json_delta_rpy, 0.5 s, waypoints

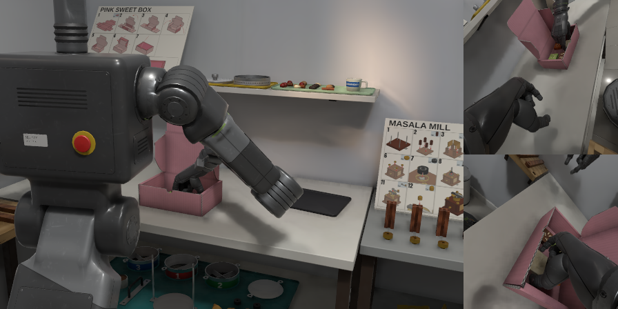R 394 -134 20, 10 -2 -99, 21 98 0, 37, tips 15 11 124, 15 83 125, 6 44 67, -10 41 59, -22 40 53. L 382 216 145, 0 0 -100, -60 80 0, 22, tips 15 -21 124, 15 -73 125, 6 -43 74, -10 -40 66, -21 -39 60. Base. Camera -905 -477 536, 95 15 -26, 16 -99 2

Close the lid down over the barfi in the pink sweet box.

{"right": {"position": {"x": -14.3, "y": -16.4, "z": 78.1}, "rotation": {"roll": 0.1, "pitch": -0.1, "yaw": -0.1}, "grip": 0.38, "thumb": {"thumb_x": 0.0, "thumb_y": 0.6, "thumb_z": 0.0}, "index": {"index_x": 0.0, "index_y": -1.0, "index_z": 0.0}, "middle": {"middle_x": 0.0, "middle_y": -0.1, "middle_z": 6.6}, "ring": {"ring_x": 0.1, "ring_y": -1.5, "ring_z": 6.2}, "little": {"little_x": -0.3, "little_y": -0.1, "little_z": 3.5}}, "left": {"position": {"x": 0.3, "y": 0.3, "z": -0.2}, "rotation": {"roll": 0.0, "pitch": 0.1, "yaw": 0.0}, "thumb": {"thumb_x": 0.1, "thumb_y": -0.1, "thumb_z": 0.0}, "index": {"index_x": -0.1, "index_y": 0.6, "index_z": -0.1}, "middle": {"middle_x": -0.1, "middle_y": -0.4, "middle_z": -0.3}, "ring": {"ring_x": -0.1, "ring_y": 0.3, "ring_z": -0.7}, "little": {"little_x": -0.1, "little_y": 0.6, "little_z": -0.4}}, "base": {"forward": 0.1, "left": 0.1, "turn_left": 0.0}}
